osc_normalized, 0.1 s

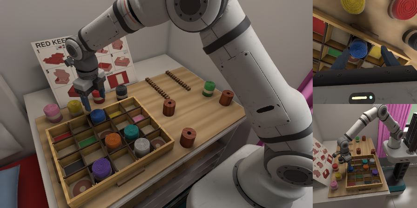R 607 291 131, 0 0 -100, 52 -85 -1, 76. Base. Camera 75 399 593, 58 -44 -68, -57 -82 5

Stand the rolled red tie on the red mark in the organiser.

[0.135, -0.045, 0.001, 0.000, 0.001, -0.045, -0.38, 0.000, 0.000, 0.000]
